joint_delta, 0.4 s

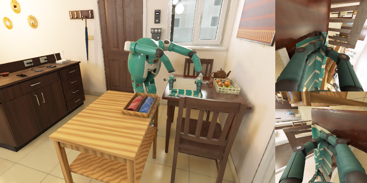R joints 109 -13 -123 74 72 -92 -23, 434 38 783, 66 -52 -54, -42 33 -84, 0, tips 0 -7 146, 12 4 148, -12 7 148. L joints 67 60 -83 74 -3 13 -101, 633 208 785, 59 -61 -52, 35 -39 85, 0, tips 0 9 146, 12 -4 147, -12 -3 148. Torso joints 461. Base. Camera 1529 -917 1356, -82 42 -39, 47 88 -1

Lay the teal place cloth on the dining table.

R486505510498485489495500t500513494i500489495m500490495 L497498502496500502499500t500487494i500509496m500511495 B500500500
